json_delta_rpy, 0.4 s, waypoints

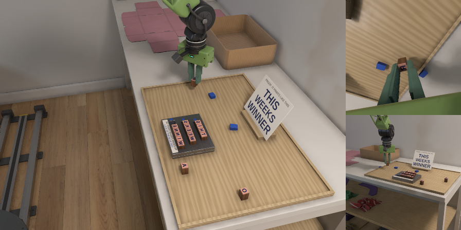R 948 195 51, 2 0 -100, -71 70 -2, 17. Camera 725 -653 651, 13 75 -65, 98 -17 -1

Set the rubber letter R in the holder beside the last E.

{"arm": {"position": {"x": -65.4, "y": -104.7, "z": 7.8}, "rotation": {"roll": -1.5, "pitch": -2.6, "yaw": 28.8}, "grip": 0.11}}
